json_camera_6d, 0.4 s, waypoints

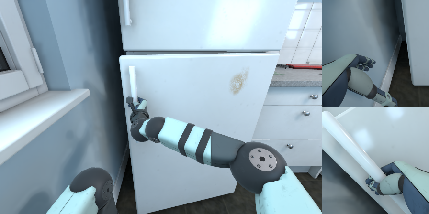R -129 -27 593, -77 -31 56, 64 -32 70, 0, tips 13 40 103, 22 40 104, 4 38 104, -11 38 102. L -198 487 585, 26 57 78, 70 45 -56, 81, tips 13 11 103, 18 -89 104, 4 -90 105, -10 -90 102. Base. Head 0 25. Camera 1132, 0 -91 -42
{"right": {"position": [-0.129, -0.027, 0.593], "rotation": [0.033, -0.894, -0.446, 0.638, -0.324, 0.698], "gripper": 0.000, "thumb": [0.013, 0.040, 0.103], "index": [0.022, 0.040, 0.104], "middle": [0.004, 0.038, 0.104], "ring": [-0.011, 0.038, 0.102]}, "left": {"position": [-0.198, 0.487, 0.585], "rotation": [0.669, -0.689, 0.279, 0.698, 0.452, -0.555], "gripper": 0.081, "thumb": [0.013, 0.011, 0.103], "index": [0.018, -0.089, 0.104], "middle": [0.004, -0.090, 0.105], "ring": [-0.010, -0.090, 0.102]}, "base": [0.000, 0.000, 0.000], "head": [0.000, 0.435]}

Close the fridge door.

{"right": {"position": [-0.129, -0.027, 0.592], "rotation": [0.033, -0.893, -0.448, 0.637, -0.326, 0.698], "gripper": 0.000, "thumb": [0.015, 0.055, 0.095], "index": [0.017, 0.031, 0.099], "middle": [0.003, 0.035, 0.102], "ring": [-0.011, 0.038, 0.102]}, "left": {"position": [-0.198, 0.487, 0.585], "rotation": [0.670, -0.688, 0.280, 0.698, 0.453, -0.555], "gripper": 0.081, "thumb": [0.013, 0.011, 0.103], "index": [0.018, -0.089, 0.105], "middle": [0.003, -0.089, 0.105], "ring": [-0.010, -0.090, 0.102]}, "base": [0.009, 0.002, 0.000], "head": [0.000, 0.435]}
